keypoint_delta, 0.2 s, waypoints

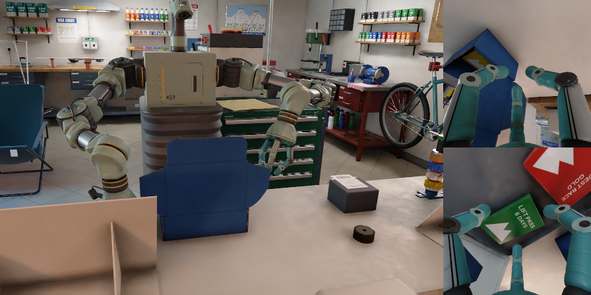R -243 512 796, 6 100 2, 86 -7 50, 86, tips 0 -51 147, 44 26 146, -44 25 146. L 159 390 1016, -30 90 -30, 92 36 13, 30, tips 0 23 147, 20 -12 146, -20 -12 147. Base. Camera 1393, 1 30 95, 100 -2 0

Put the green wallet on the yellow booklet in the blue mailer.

R501513501498499499498501499t500500500i500500500m500500500 L500501500496498499504501501i499501500m500500500 B500499500
